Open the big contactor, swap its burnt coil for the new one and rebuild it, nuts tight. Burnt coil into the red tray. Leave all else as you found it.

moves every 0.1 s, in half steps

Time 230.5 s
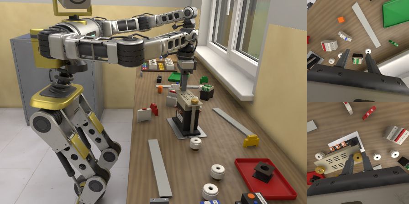C523 R534586498500600500503500600025e484538446 L548568588500600500571500571048e487532622

R497502499500608500500
R497502499500608500500
R497502499500608500500e499502498
R498502501500606500500
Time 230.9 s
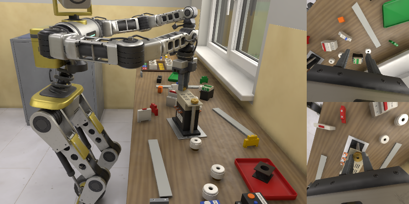C523 R534586498500600500573500568025e484539446 L548568588500600500571500571048e487532622

R498502501500606500500
R498502501500608500500e499498498
R498502501500608500500
R498502501500608500500
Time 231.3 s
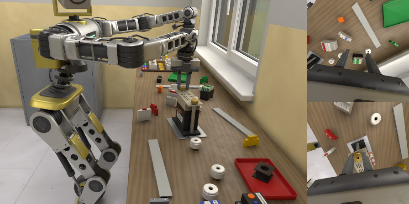C523 R534586498500600500600500497025e484539446 L548569588500600500571500571048e487532622

R498502501500600500511
R498502501500564500500
R500502500
hold
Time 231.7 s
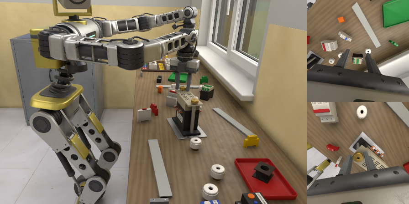C523 R534587498500600500592500460036e484540447 L548568588500600500571500571048e487532622

hold
hold
R500498500500454500500
R500498500500410500500e499490498
R500500500500390500500
